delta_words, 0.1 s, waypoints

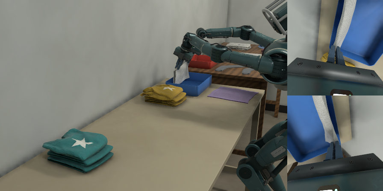R 304 512 2407, -37 92 12, -83 -39 39, 4. L 218 514 2224, -32 92 22, 83 39 -40, 4. Base. Camera 676, 0 30 95, 100 0 0

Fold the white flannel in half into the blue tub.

R right 17 down 48 near 8 tipaway 0 close 4 L right 17 down 48 near 8 tipaway 0 close 4 B500500500
